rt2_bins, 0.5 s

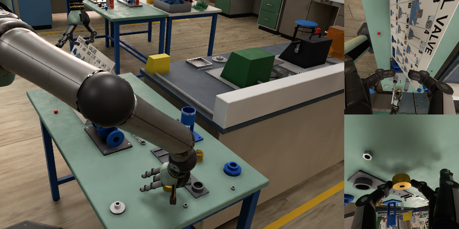R 479 -399 44, 20 47 -86, -86 50 7, 36, tips 0 -27 145, 23 88 141, 0 26 146, -23 85 142. L 463 299 303, 0 -25 -97, 100 0 0, 24, tips 0 22 129, 23 -102 130, 0 -20 131, -23 -102 130. Base. Camera -8 -1040 778, 51 70 -50, 83 -56 7

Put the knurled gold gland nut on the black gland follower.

0 119 191 175 128 128 152 212 128 128 128 128 128 128 128 128 128 128 128 128 128 128 128 128 128 128 206 128 128 128 128 128 128 128 128 128 128 128 128 128 128 128
